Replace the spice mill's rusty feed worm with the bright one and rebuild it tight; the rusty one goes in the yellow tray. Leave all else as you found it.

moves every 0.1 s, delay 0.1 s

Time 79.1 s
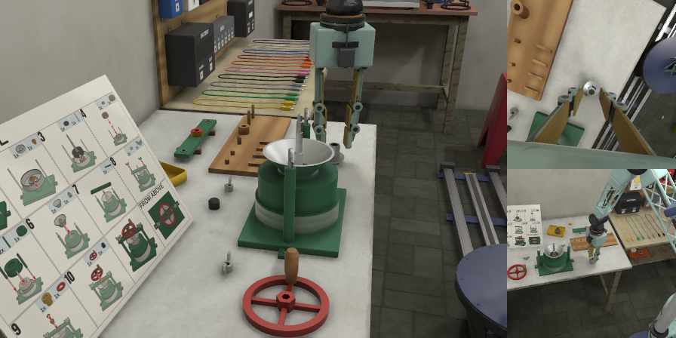C525 R546613530500600500600500506044e591418544

R501503500500501500500
hold
R500500500500500500500
R500499500500500500460
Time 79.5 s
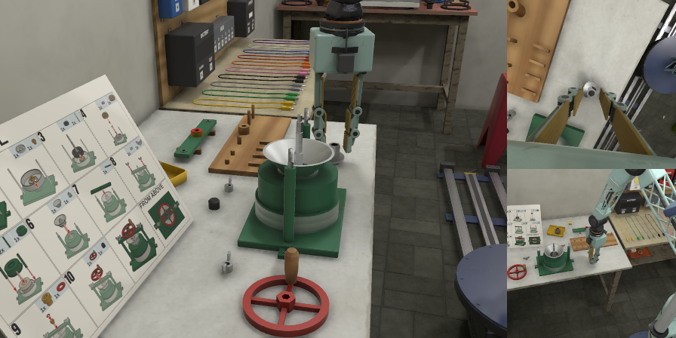C525 R547614530500600500600500505044e589420543

R500500500500500500460
R500501500500500500460
R500500500500500500468
hold
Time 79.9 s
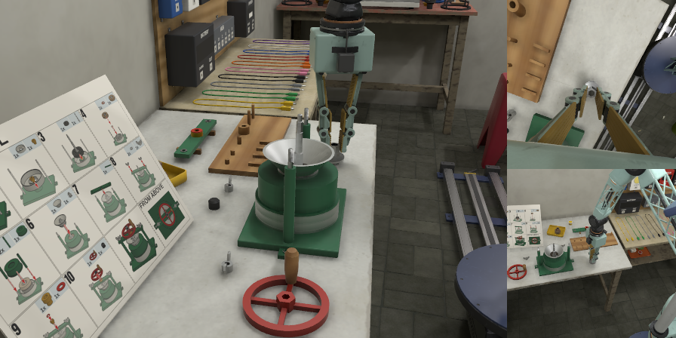C525 R547614530500600500600500505022e589420543

hold
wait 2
R500490500
R500480500
R500470500
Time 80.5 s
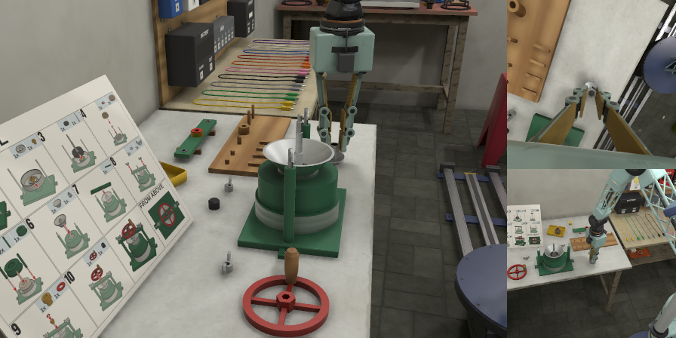C525 R546613530500600500600500505022e590419543

R500467500
R500465500
R499463497
R493461485500498499500
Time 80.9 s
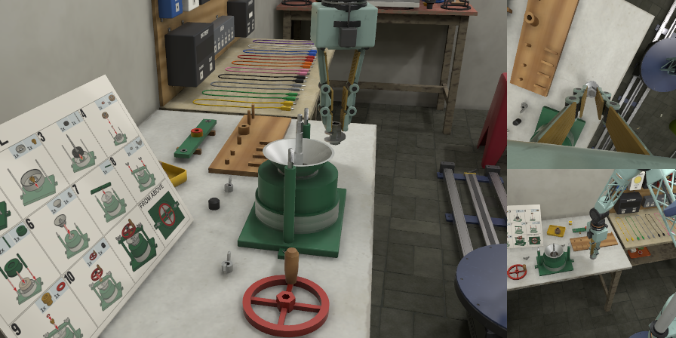C525 R547600530499600500600501505022e598410546

R488459472500496499500
R484459463500495500500
R484461460500494500500
R483462459499494500500
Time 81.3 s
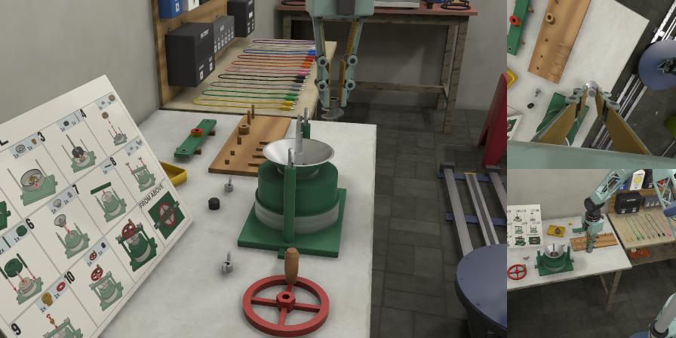C525 R542583521500600500600500509022e607403543

R482463458499494500500
R481466456499494500500
R481471454499495501500
R479479450499495501500
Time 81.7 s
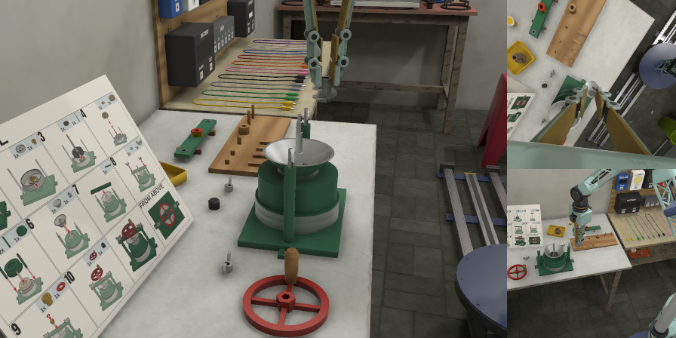C525 R534566501501600501598499519022e612401535

R479484449499494501500
R478491448499494501500
R479495451498495501500
R484499461498496501500
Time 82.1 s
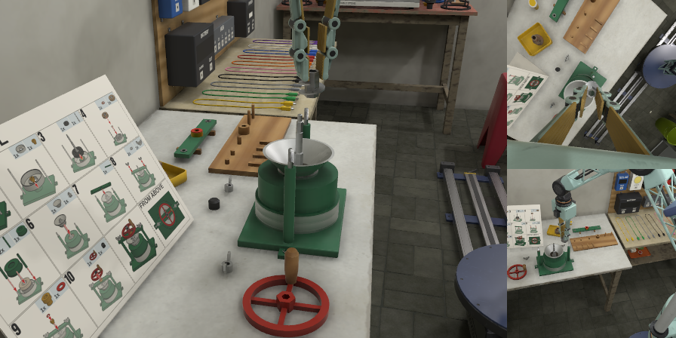C525 R526560483501600502597499526022e610406527

R489501474498497501500
R493502485
R496502493
hold
